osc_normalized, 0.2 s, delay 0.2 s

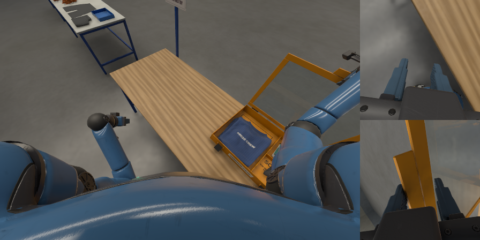R 541 -778 540, 45 -54 -71, -45 55 -70, 48. L 449 338 299, 50 0 -86, 1 -100 0, 40. Base. Head 0 60. Camera 97 1 926, 50 0 -87, 0 -100 0

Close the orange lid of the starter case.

[-0.048, 0.057, 0.005, 0.000, 0.000, 0.000, 0.05, 0.000, 0.000, 0.000, 0.000, 0.000, 0.000, 0.14, 0.000, 0.000, 0.000, 0.000, 0.000]
